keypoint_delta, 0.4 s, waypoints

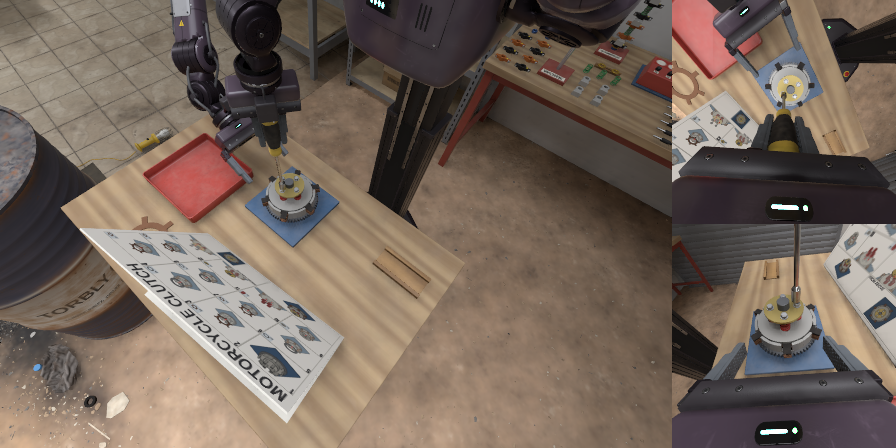R -150 604 490, 64 54 -55, -66 0 -76, 110. L -101 430 414, 0 100 0, 97 0 22, 29. Base. Camera 1539, 4 88 47, 100 -4 0

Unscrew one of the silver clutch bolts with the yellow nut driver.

R500500500 L502500500466499474531499523 B500500500
